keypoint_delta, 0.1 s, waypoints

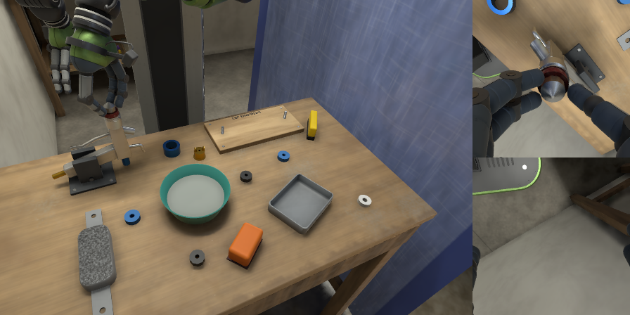R -424 457 756, 0 98 -18, 3 -18 -98, 126, tips 0 -75 146, 12 74 147, -12 74 147. L -240 372 523, 0 100 1, -37 1 -93, 21, tips 0 23 145, 12 -15 146, -12 -16 146. Camera 563, 4 70 71, 100 -6 0

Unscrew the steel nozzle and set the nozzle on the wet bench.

R500500500i500500500m500500500 L501500501497500503500501489t500495500i500500500m500501500
